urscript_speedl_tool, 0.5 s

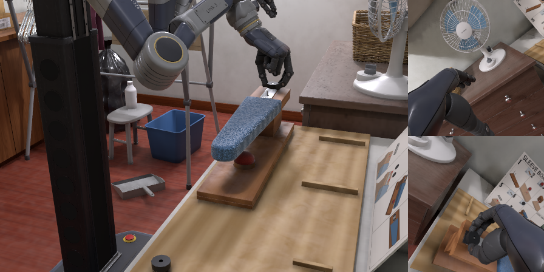R 169 333 1130, 0 100 0, 90 0 -43, 19, tips 12 29 124, 25 63 125, 5 64 125, -10 43 56, -22 42 51. L 153 234 1476, 32 94 -12, -88 34 34, 96, tips 15 12 123, 21 -106 124, 4 -106 125, -13 -107 122, -28 -104 102. Base. Camera 477, 0 39 92, 100 1 0

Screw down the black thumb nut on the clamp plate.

speedl(in_tool([0.000, 0.000, 0.000, 0.00, 0.00, 0.24]), a=5) # right
rq_move(243) # right
set_thumb([0.000, 0.000, 0.000]) # right
set_index([0.000, 0.000, 0.000]) # right
set_middle([0.000, 0.000, 0.000]) # right
set_ring([0.000, 0.000, 0.000]) # right
set_little([0.000, 0.000, 0.000]) # right
speedl(in_tool([0.000, 0.000, 0.000, 0.00, 0.00, 0.00]), a=5) # left
rq_move(0) # left
set_thumb([0.000, 0.000, 0.000]) # left
set_index([0.000, 0.000, 0.000]) # left
set_middle([0.000, 0.000, 0.000]) # left
set_ring([0.000, 0.000, 0.000]) # left
set_little([0.000, 0.000, 0.000]) # left
set_base([0.000, 0.000, 0.000])
